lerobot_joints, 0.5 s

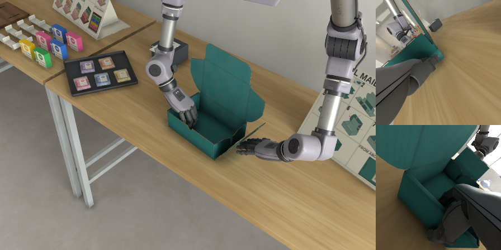R joints -49 10 64 -92 40 25, -87 -201 839, -1 -3 -100, 16 99 -4, 51, tips 15 13 124, 23 78 126, 5 79 125, -14 81 122, -35 81 109. L joints -34 9 69 -127 66 34, 7 144 844, -3 -9 -100, 40 91 -10, 29, tips 55 -104 74, 30 -143 97, 5 -152 104, -20 -144 97, -44 -123 85. Torso joints 749. Base. Camera 1011 343 1915, -67 -32 -67, -43 90 0
{"right_j1.pos": -49.2, "right_j2.pos": 9.9, "right_j3.pos": 63.7, "right_j4.pos": -92.4, "right_j5.pos": 39.8, "right_j6.pos": 24.8, "right_grip.pos": 53, "right_thumb_x.pos": 14.9, "right_thumb_y.pos": 13.2, "right_thumb_z.pos": 124.1, "right_index_x.pos": 23.3, "right_index_y.pos": 78.4, "right_index_z.pos": 125.7, "right_middle_x.pos": 5.0, "right_middle_y.pos": 79.4, "right_middle_z.pos": 125.3, "right_ring_x.pos": -13.8, "right_ring_y.pos": 80.5, "right_ring_z.pos": 122.1, "right_little_x.pos": -35.2, "right_little_y.pos": 81.0, "right_little_z.pos": 109.4, "left_j1.pos": -33.7, "left_j2.pos": 8.8, "left_j3.pos": 69.2, "left_j4.pos": -126.9, "left_j5.pos": 65.9, "left_j6.pos": 33.8, "left_grip.pos": 30, "left_thumb_x.pos": 55.3, "left_thumb_y.pos": -103.7, "left_thumb_z.pos": 74.1, "left_index_x.pos": 30.3, "left_index_y.pos": -143.5, "left_index_z.pos": 96.9, "left_middle_x.pos": 5.0, "left_middle_y.pos": -151.8, "left_middle_z.pos": 103.6, "left_ring_x.pos": -20.1, "left_ring_y.pos": -144.3, "left_ring_z.pos": 97.4, "left_little_x.pos": -44.5, "left_little_y.pos": -123.0, "left_little_z.pos": 84.6, "t1.pos": 749.3, "forward.pos": 0.0, "left.pos": 0.0, "turn_left.pos": 0.0}

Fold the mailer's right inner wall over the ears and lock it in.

{"right_j1.pos": -48.6, "right_j2.pos": 9.3, "right_j3.pos": 62.7, "right_j4.pos": -93.2, "right_j5.pos": 38.2, "right_j6.pos": 24.5, "right_grip.pos": 58, "right_thumb_x.pos": 15.0, "right_thumb_y.pos": 13.2, "right_thumb_z.pos": 124.1, "right_index_x.pos": 24.3, "right_index_y.pos": 84.5, "right_index_z.pos": 126.6, "right_middle_x.pos": 5.0, "right_middle_y.pos": 84.3, "right_middle_z.pos": 126.2, "right_ring_x.pos": -14.0, "right_ring_y.pos": 80.3, "right_ring_z.pos": 122.0, "right_little_x.pos": -35.0, "right_little_y.pos": 81.0, "right_little_z.pos": 109.4, "left_j1.pos": -36.5, "left_j2.pos": 7.7, "left_j3.pos": 74.7, "left_j4.pos": -129.8, "left_j5.pos": 66.1, "left_j6.pos": 36.9, "left_grip.pos": 31, "left_thumb_x.pos": 55.0, "left_thumb_y.pos": -103.9, "left_thumb_z.pos": 74.2, "left_index_x.pos": 30.2, "left_index_y.pos": -144.0, "left_index_z.pos": 96.7, "left_middle_x.pos": 5.0, "left_middle_y.pos": -154.5, "left_middle_z.pos": 100.9, "left_ring_x.pos": -20.2, "left_ring_y.pos": -144.3, "left_ring_z.pos": 97.3, "left_little_x.pos": -44.5, "left_little_y.pos": -123.0, "left_little_z.pos": 84.5, "t1.pos": 748.4, "forward.pos": -0.2, "left.pos": -0.1, "turn_left.pos": 0.0}
